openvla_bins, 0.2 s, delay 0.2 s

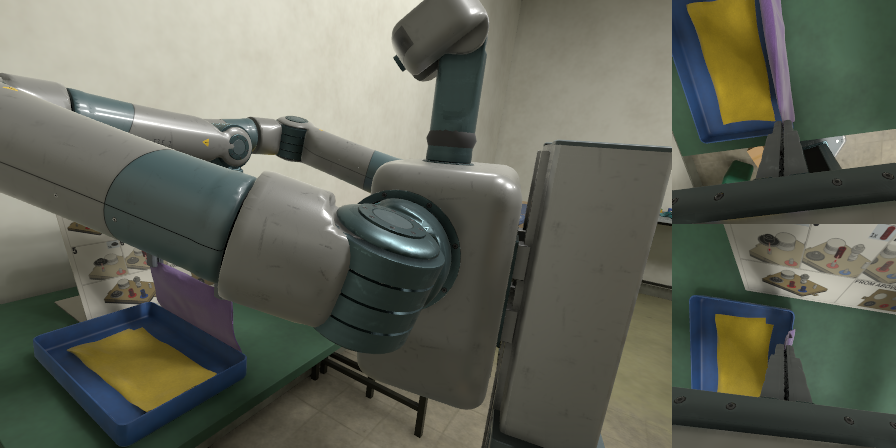R -388 77 818, -7 97 23, 58 -15 80, 2. L -203 121 691, -7 97 23, 58 -14 80, 2. Base. Camera 448, 8 -97 -23

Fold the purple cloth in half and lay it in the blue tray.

115 149 116 128 128 128 0 115 149 116 128 128 128 0 128 128 128
